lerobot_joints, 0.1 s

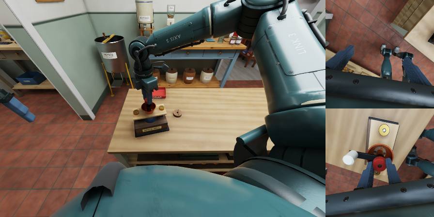R joints 120 24 -124 95 -63 70 133, 474 -112 206, 0 0 -100, -97 -24 0, 27. L joints 121 60 -104 106 -72 98 -135, 421 293 300, 0 0 -100, 0 -100 0, 110. Torso joints 400. Base. Head -23 46. Camera 103 -31 529, 64 -27 -72, -39 -92 0
{"right_j1.pos": 120.2, "right_j2.pos": 24.4, "right_j3.pos": -124.0, "right_j4.pos": 95.1, "right_j5.pos": -62.7, "right_j6.pos": 69.5, "right_j7.pos": 133.4, "right_grip.pos": 24, "left_j1.pos": 121.3, "left_j2.pos": 60.2, "left_j3.pos": -104.5, "left_j4.pos": 106.0, "left_j5.pos": -71.8, "left_j6.pos": 98.2, "left_j7.pos": -134.8, "left_grip.pos": 100, "t1.pos": 399.5, "forward.pos": 0.0, "left.pos": 0.0, "turn_left.pos": 0.0, "pan.pos": -22.8, "tilt.pos": 45.8}

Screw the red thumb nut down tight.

{"right_j1.pos": 120.8, "right_j2.pos": 24.2, "right_j3.pos": -124.8, "right_j4.pos": 95.1, "right_j5.pos": -62.2, "right_j6.pos": 69.1, "right_j7.pos": 139.5, "right_grip.pos": 0, "left_j1.pos": 121.3, "left_j2.pos": 60.2, "left_j3.pos": -104.5, "left_j4.pos": 106.0, "left_j5.pos": -71.8, "left_j6.pos": 98.2, "left_j7.pos": -134.8, "left_grip.pos": 100, "t1.pos": 399.3, "forward.pos": -0.1, "left.pos": 0.0, "turn_left.pos": 0.0, "pan.pos": -22.7, "tilt.pos": 45.7}
